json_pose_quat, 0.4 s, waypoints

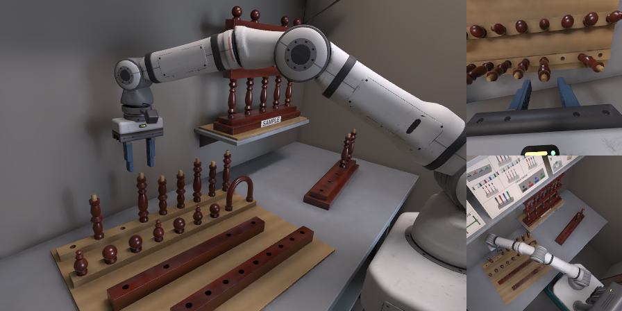R 711 303 195, 0 0 -100, 13 99 0, 44. Base. Camera 94 684 494, 59 -72 -36, -76 -65 6
{"arm": {"position": [0.711, 0.303, 0.195], "rotation": [0.002, 0.063, 0.998, 0.001], "gripper": 0.044}, "base": [0.000, 0.000, 0.000]}

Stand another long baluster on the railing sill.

{"arm": {"position": [0.711, 0.302, 0.116]}}
